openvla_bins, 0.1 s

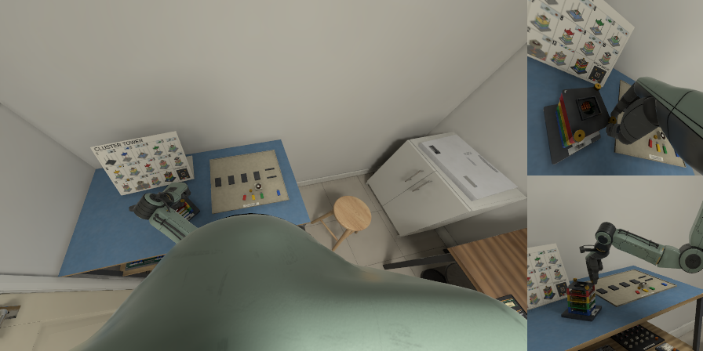R -393 120 848, 1 53 85, 5 -85 53, 6, tips 19 39 148, 21 74 151, 8 54 76, -14 52 68. Base. Camera 941, 0 -53 -85

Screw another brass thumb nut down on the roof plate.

128 128 128 127 115 106 22 128 126 128 128 130 129 128 128 128 128 128 128 128 128 128
